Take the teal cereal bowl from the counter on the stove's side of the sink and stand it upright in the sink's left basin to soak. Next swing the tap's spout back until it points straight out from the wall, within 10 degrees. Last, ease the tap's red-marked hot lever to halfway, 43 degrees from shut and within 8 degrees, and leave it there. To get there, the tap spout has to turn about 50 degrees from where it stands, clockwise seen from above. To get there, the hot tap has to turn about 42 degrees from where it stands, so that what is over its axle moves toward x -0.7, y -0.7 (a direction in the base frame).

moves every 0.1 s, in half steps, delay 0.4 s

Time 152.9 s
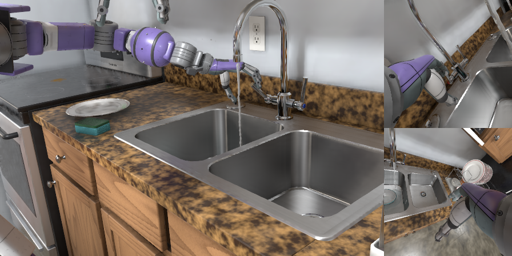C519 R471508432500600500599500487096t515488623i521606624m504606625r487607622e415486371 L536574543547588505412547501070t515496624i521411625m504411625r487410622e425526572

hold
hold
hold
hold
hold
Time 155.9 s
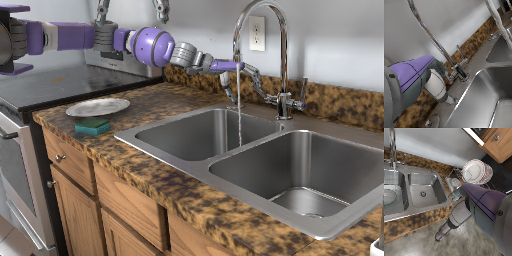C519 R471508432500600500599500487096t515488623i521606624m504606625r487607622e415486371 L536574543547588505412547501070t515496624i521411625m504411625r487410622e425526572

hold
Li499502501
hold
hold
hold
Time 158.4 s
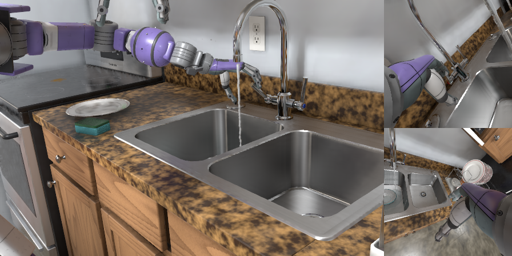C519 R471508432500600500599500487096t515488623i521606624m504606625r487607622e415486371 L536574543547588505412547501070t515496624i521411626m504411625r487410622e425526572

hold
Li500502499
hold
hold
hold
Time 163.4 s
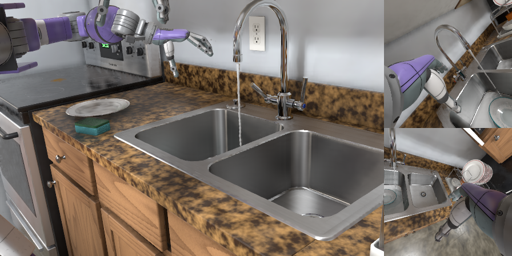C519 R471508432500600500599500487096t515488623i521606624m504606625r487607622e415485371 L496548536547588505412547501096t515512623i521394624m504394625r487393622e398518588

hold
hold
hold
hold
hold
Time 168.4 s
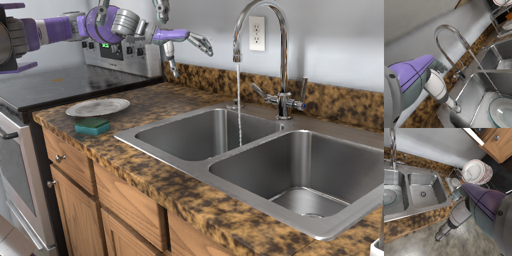C519 R471508432500600500599500487096t515488623i521606624m504606625r487607622e415485370 L496548536547588505412547501096t515512623i521394624m504394625r487393622e398518588

hold
hold
hold
hold
hold
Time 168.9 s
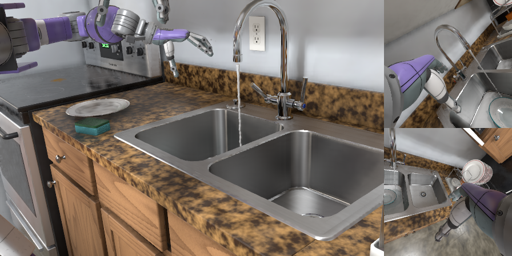C519 R471508432500600500599500487096t515488623i521606624m504606625r487607622e415485370 L496548536547588505412547501096t515512623i521394624m504394625r487393622e398518588

hold
hold
hold
hold
hold
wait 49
done
